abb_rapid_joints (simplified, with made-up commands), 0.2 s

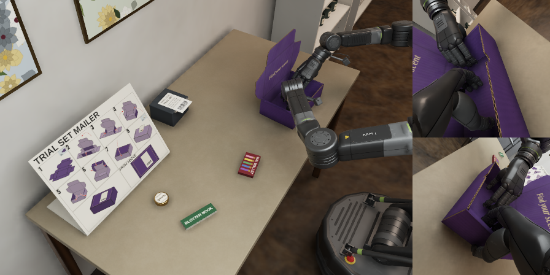R joints 69 39 -73 85 92 -52 -56, 550 -118 24, 25 1 -97, 6 100 3, 38, tips 15 22 124, 22 77 125, 4 73 125, -12 71 122, -27 75 110. L joints 72 29 -78 82 83 -50 -36, 544 32 17, 16 1 -99, -17 98 -2, 72, tips 14 -2 124, 21 -89 125, 4 -89 125, -13 -90 122, -27 -89 109. Torso joints 243. Base. Camera 170 1196 1089, 38 -57 -73, -83 -55 0
T_ROB_R: MoveAbsJ [69.1,39.4,-73.1,84.9,91.7,-52.4,-55.8], v10, fine, tool0;
T_ROB_R: g_MoveTo 38.0;
T_ROB_R: Set_thumb [15.4,21.7,124.4];
T_ROB_R: Set_index [21.6,76.7,125.3];
T_ROB_R: Set_middle [4.0,72.7,125.3];
T_ROB_R: Set_ring [-12.5,71.1,121.5];
T_ROB_R: Set_little [-27.3,75.4,109.6];
T_ROB_L: MoveAbsJ [72.1,28.6,-78.3,82.5,83.4,-50.5,-35.8], v10, fine, tool0;
T_ROB_L: g_MoveTo 71.7;
T_ROB_L: Set_thumb [13.9,-2.4,123.7];
T_ROB_L: Set_index [20.9,-89.1,125.1];
T_ROB_L: Set_middle [4.4,-89.1,125.3];
T_ROB_L: Set_ring [-12.9,-89.6,121.9];
T_ROB_L: Set_little [-27.1,-89.1,109.2];
Set_torso [243.1];
Set_base [0.0,0.0,0.0];

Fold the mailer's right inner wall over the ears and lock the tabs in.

T_ROB_R: MoveAbsJ [69.7,39.3,-73.7,84.9,90.4,-53.1,-54.3], v30, fine, tool0;
T_ROB_R: g_MoveTo 35.2;
T_ROB_R: Set_thumb [15.4,24.9,124.3];
T_ROB_R: Set_index [20.5,76.5,125.3];
T_ROB_R: Set_middle [4.1,74.6,125.4];
T_ROB_R: Set_ring [-12.5,66.1,121.5];
T_ROB_R: Set_little [-27.3,73.0,109.6];
T_ROB_L: MoveAbsJ [70.9,28.8,-78.3,81.7,84.0,-49.5,-37.6], v40, fine, tool0;
T_ROB_L: g_MoveTo 68.5;
T_ROB_L: Set_thumb [14.8,-5.9,124.3];
T_ROB_L: Set_index [21.4,-88.5,125.3];
T_ROB_L: Set_middle [4.4,-89.3,125.3];
T_ROB_L: Set_ring [-12.9,-89.3,121.9];
T_ROB_L: Set_little [-27.7,-91.5,108.1];
Set_base [-0.1,0.0,0.0];
